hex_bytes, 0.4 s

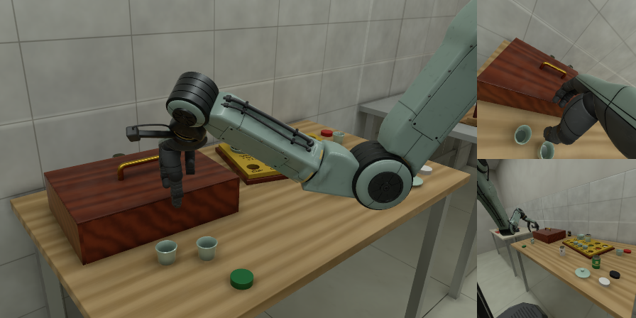R -122 404 769, -1 100 3, -27 -3 96, 60, tips 19 17 149, 31 96 150, 8 95 150, -14 48 80. Base. Camera 555, 1 40 92, 100 -3 0

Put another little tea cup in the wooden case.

8EA662B808007EB81C7A9800800800800800800800800800800800800800800800
